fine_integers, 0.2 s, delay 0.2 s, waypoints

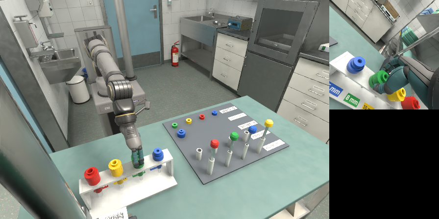R 684 -1 149, 0 0 -100, 99 -12 0, 35, tips 13 13 104, 18 61 105, 3 62 105. Base. Camera 1063 -58 595, -76 31 -58, 40 92 -3
68388,-82,14934,23464,20881,24,3533,1342,1349,10426,1817,6128,10511,282,6156,10499,0,0,0

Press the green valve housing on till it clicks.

66616,56,17943,23404,20943,-63,4323,1342,1098,10425,1818,6669,10513,281,6701,10503,-60,-48,-2
